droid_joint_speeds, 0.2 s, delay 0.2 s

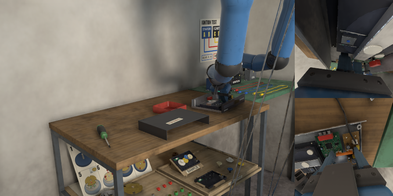R joints 7 8 88 0 -96 -16, 485 -262 39, 0 0 -100, 16 -99 0, 62. L joints -43 16 67 25 -57 -47, 430 -214 24, 10 -57 -82, 99 16 0, 0. Torso joints 734. Base. Camera -465 1035 427, 76 -61 -24, -63 -77 -4

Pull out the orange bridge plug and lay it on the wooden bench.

[-0.01, 0.00, 0.03, -0.01, -0.03, 0.02, 0.56, 0.00, 0.00, 0.00, 0.00, 0.00, 0.00, 1.00, 0.000, 0.000, 0.000, 0.00]
